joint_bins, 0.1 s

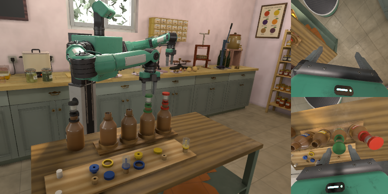R joints 85 45 -82 113 -91 96 -79, 530 -186 280, 0 0 -100, 56 83 0, 57. L joints 115 74 -99 119 103 -99 45, 462 385 381, 0 0 -100, 0 100 0, 110. Torso joints 675. Base. Camera 929 -1141 578, -38 87 -30, 91 41 4

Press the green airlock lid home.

128 128 128 128 129 128 128 132 128 128 128 128 128 128 128 255 128 128 128 128
